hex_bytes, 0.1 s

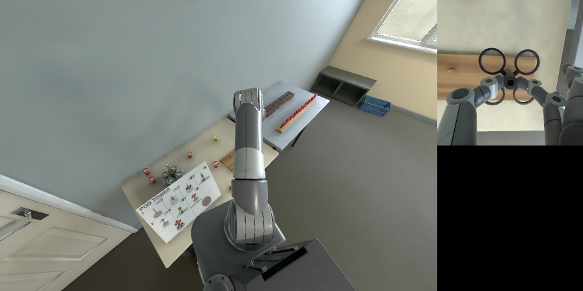R 213 864 767, -11 98 19, 73 -5 68, 18, tips 0 -21 175, 30 97 175, 0 20 177, -30 95 176. Base. Camera 1818, 0 78 62, 100 0 0

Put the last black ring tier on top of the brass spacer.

85771677F800800800FA48008008008007F3804800800800800800800800800800
